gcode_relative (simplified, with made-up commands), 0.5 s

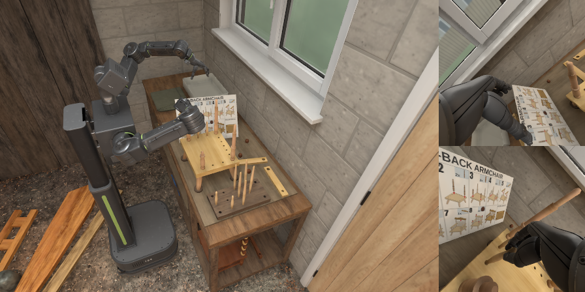R 485 75 276, 0 0 -100, 98 18 0, 3, tips 13 31 105, 18 48 106, 3 45 106, -11 40 102, -23 41 92. L 562 237 495, 0 0 -100, -100 0 0, 81, tips 13 10 103, 18 -89 104, 3 -90 105, -11 -90 102, -24 -88 86. Base. Camera 113 -1102 1243, 29 67 -68, 92 -38 2

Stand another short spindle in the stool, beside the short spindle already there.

T1 G91 G1 X-3.5 Y1.1 Z-7.7 A0.0 B0.0 C0.0 S4.6
T1 M100 (thumb) 0.0 -6.9 1.9
T1 M100 (index) -0.3 4.9 1.1
T1 M100 (middle) -0.5 3.7 1.4
T1 M100 (ring) 0.0 1.6 0.0
